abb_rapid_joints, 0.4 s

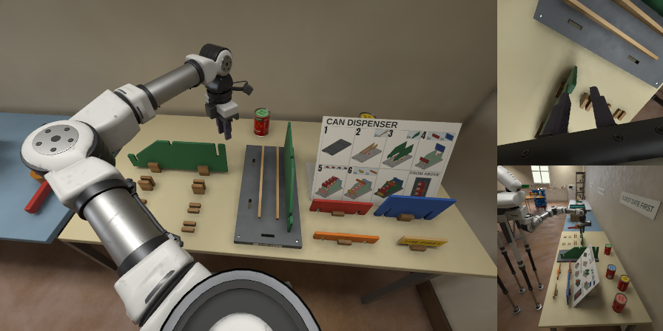R joints -49 103 87 91 77 93 16, 782 24 223, -1 -1 -100, -85 -52 1, 30. Torso joints 661. Base. Head -5 48. Camera 248 -7 651, 67 -6 -74, -9 -100 0
MoveAbsJ [-49.2,102.6,87.0,91.0,76.7,92.8,16.0], vmax, fine, tool0;
g_MoveTo 29.8;
Set_torso [660.7];
Set_base [0.0,0.0,0.0];
Set_head [-5.1,48.0];

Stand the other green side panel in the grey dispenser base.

MoveAbsJ [-54.3,101.1,86.0,83.4,78.8,95.1,46.9], vmax, fine, tool0;
Set_base [0.1,0.0,0.0];
Set_head [-5.2,48.0];
